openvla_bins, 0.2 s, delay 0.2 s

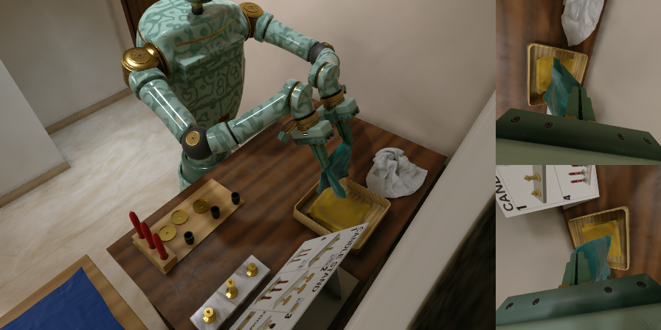R 218 -7 887, 43 84 33, -59 -1 81, 2. L 307 -79 952, 44 84 33, 61 0 -80, 3. Base. Camera 897, -2 -69 -72

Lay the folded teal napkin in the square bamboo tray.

136 137 123 119 135 122 6 136 137 123 119 135 121 7 128 128 128
